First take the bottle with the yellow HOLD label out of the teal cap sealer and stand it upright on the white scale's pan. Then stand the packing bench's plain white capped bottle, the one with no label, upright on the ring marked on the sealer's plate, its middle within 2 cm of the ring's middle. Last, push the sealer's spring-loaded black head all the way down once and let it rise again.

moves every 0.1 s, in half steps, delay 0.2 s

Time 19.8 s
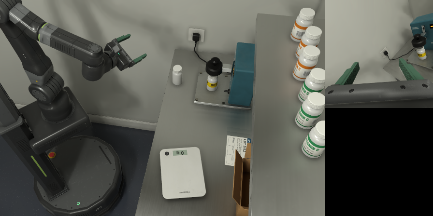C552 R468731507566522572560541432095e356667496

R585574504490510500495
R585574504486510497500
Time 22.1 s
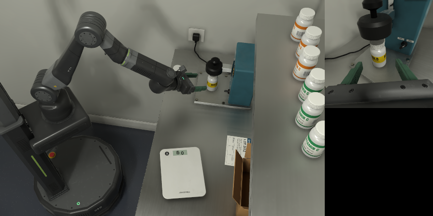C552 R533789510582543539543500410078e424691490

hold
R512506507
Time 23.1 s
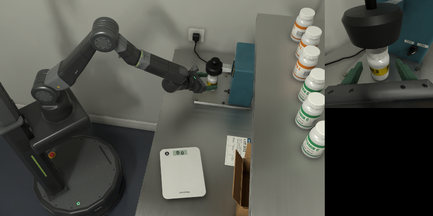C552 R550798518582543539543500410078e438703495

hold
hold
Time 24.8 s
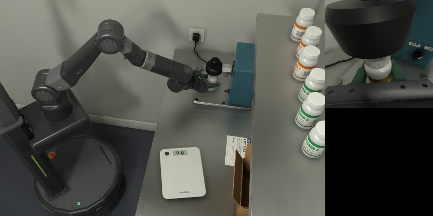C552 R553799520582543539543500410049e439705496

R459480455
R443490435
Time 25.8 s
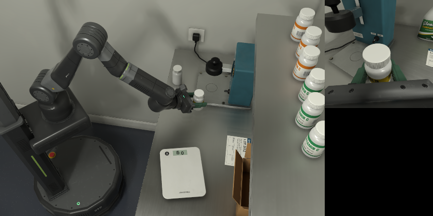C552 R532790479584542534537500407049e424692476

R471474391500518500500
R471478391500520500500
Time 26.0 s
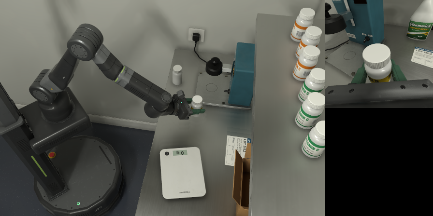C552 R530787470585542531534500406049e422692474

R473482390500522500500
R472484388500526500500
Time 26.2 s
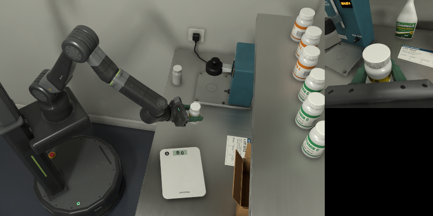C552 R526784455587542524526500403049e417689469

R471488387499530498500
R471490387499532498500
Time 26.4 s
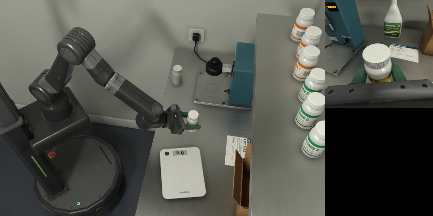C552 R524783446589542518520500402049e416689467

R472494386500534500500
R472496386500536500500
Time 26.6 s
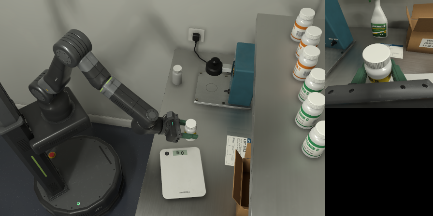C552 R521782431591542505506500400049e412688462

R470498385500538500500
R469500388498538501500
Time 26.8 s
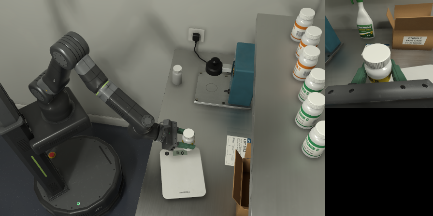C552 R518782419590542494493500400049e410689460

R472514403498534501500
R478530423500526500500
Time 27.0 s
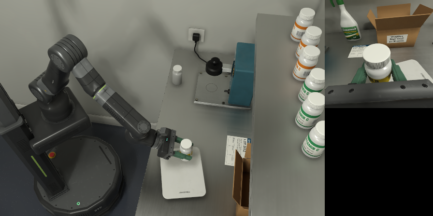C552 R515782409589542484482500402049e410689458

R486538451500516500500
R494534480
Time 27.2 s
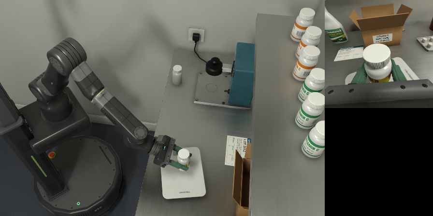C552 R513784399587543474471500404049e409690455

R498520497
hold
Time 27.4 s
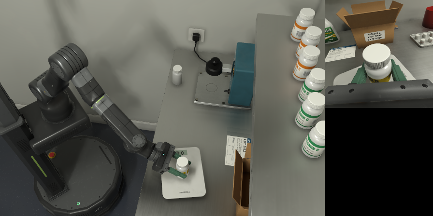C552 R512788395585543470467500406049e411692452

hold
R498498504
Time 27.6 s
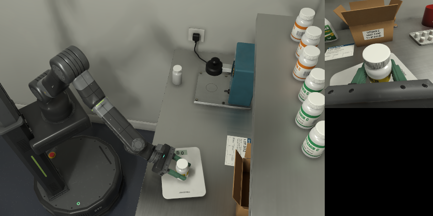C552 R512790394585543470467500406049e411694450

hold
R499500503
R499504503
R498508501
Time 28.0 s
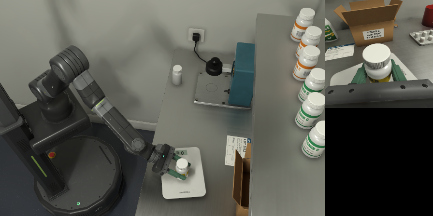C552 R512790395585543470467500406049e411694450

R498510501
R498508501
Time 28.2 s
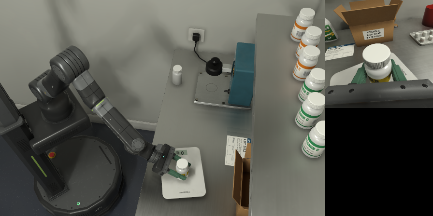C552 R512790395585543470467500406049e412694450

R498506501
R498506501
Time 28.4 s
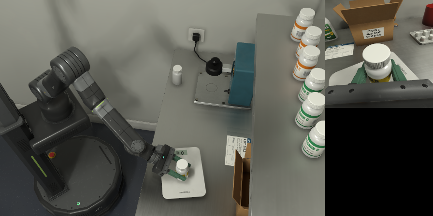C552 R512792395585543470467500406049e412695449

R498510501
R498498501
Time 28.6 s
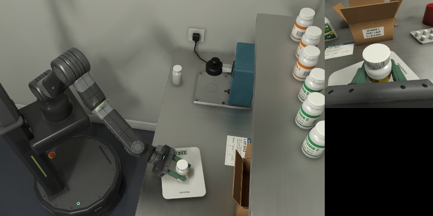C552 R512792395585542470467500406049e412695449

hold
hold
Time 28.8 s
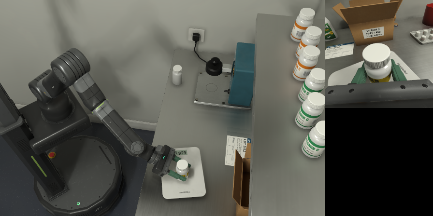C552 R512793395585542470467500406049e412695449

hold
hold
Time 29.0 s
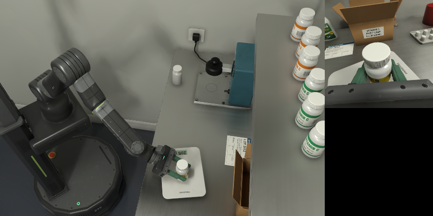C552 R512792394585543470467500406049e412695449

hold
R498498504500502500530
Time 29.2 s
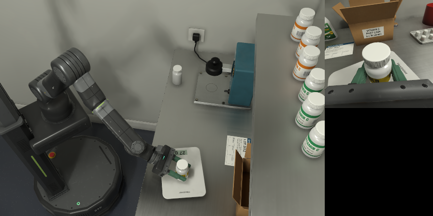C552 R512792394585543470467500406048e412695449

hold
hold
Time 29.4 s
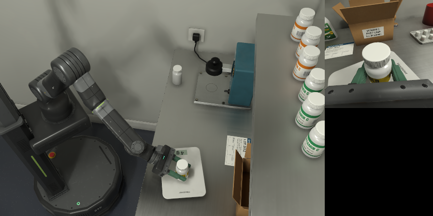C552 R512792395585543470467500406048e412695449

hold
hold
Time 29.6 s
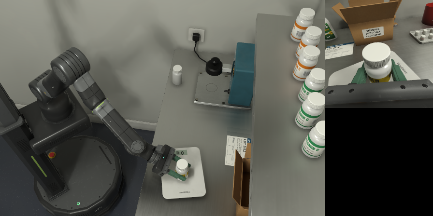C552 R512792395585543469466500406048e412695449

hold
hold
hold
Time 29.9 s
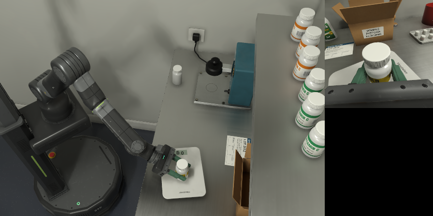C552 R512792395585543469466500406048e412695449

hold
hold
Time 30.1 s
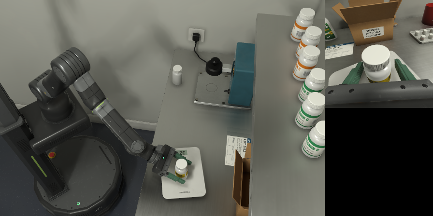C552 R512792395585543469466500406078e412695449

hold
hold
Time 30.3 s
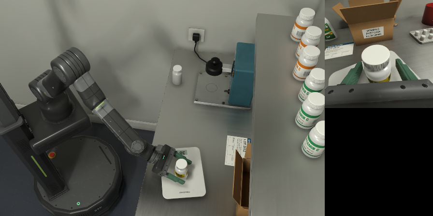C552 R512792395585543469466500406078e412695449

hold
hold
R499500503
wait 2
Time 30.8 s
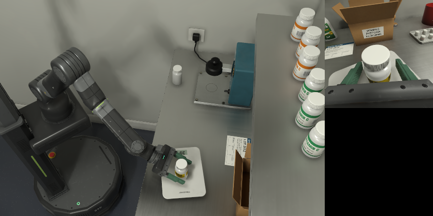C552 R512792395585543469466500406078e412695449

hold
R483490507
R464482515500498500500
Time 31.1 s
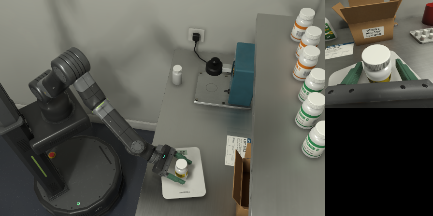C552 R512792395585543469466500406078e412695449

R441470521
R427464528
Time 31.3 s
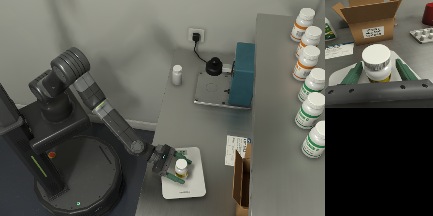C552 R510791396585543469466500406078e410693450

R418458537
R418460547500498500500
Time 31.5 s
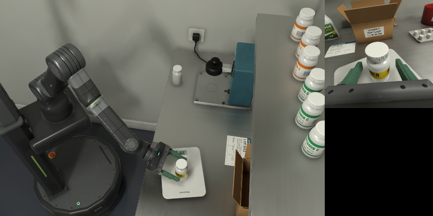C552 R505789397585543470467500406078e407691451

R433470568500492500500
R455484589501488502500
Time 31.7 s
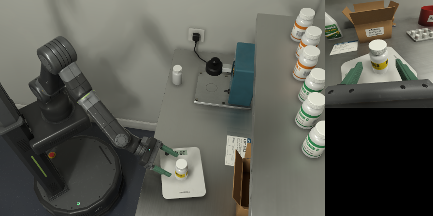C552 R496785401585543470467500406078e400685455

R479498604501484502500
R498508610503482501500
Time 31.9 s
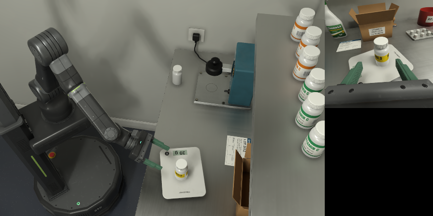C552 R489781407586542472469500405078e394680460

R505512613504480502500
R506512615502480503500
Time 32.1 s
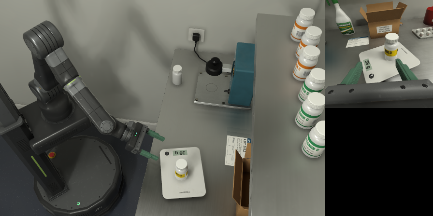C552 R486781418587543477474500403078e391678465

R505512613501480502500
R505512613501478502500
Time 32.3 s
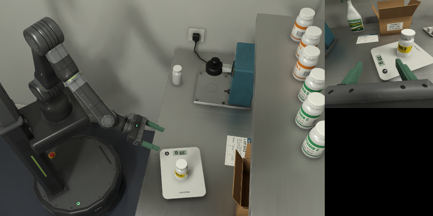C552 R487782433588544485482502402078e392676470

R505512613503476501500
R505512613503476501500
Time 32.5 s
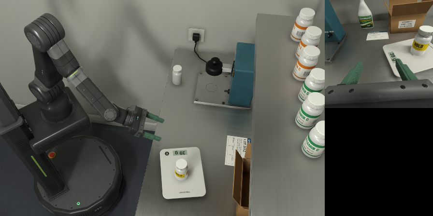C552 R487784445589545491489502401078e392676473

R505514613500478500500
R505512613500476500500
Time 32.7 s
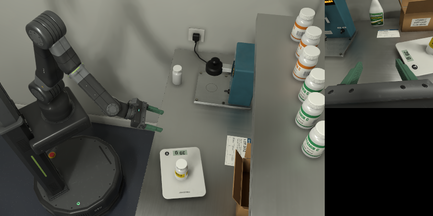C552 R488785454589545497496502400078e393676474

R504512611500476500500
R504510611500476500500
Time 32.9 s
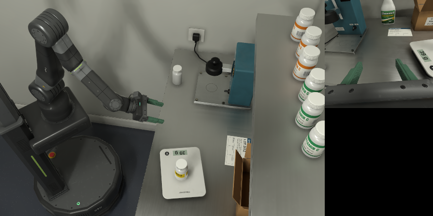C552 R488787469589545506506502400078e395676478

R503512614501474497500
R502512613501474497500
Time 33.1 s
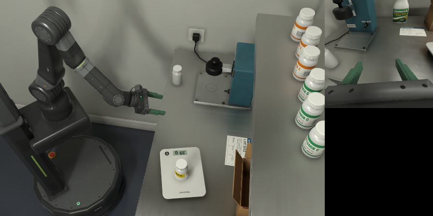C552 R489788480588545514515502401078e398676481

R502512613499474498500
R501510611501476497500
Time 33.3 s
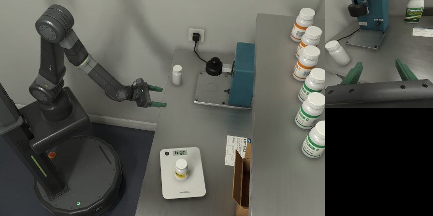C552 R489789490587545520522502402078e399677482

R501508601499478496500
R502508588499480496500
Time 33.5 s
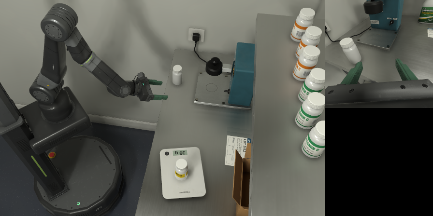C552 R490790502585545528530501405078e402678485

R500506568501484497500
R498504547501488497500
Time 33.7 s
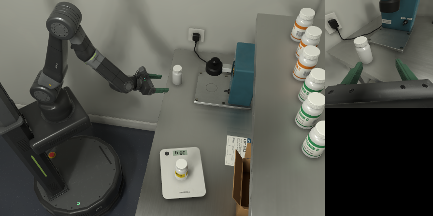C552 R490791515583543536540500408078e407679490

R497500524
R497500507500498500500
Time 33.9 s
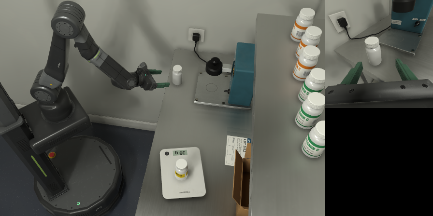C552 R491792520581543539543500410078e408680491

R497498499
hold
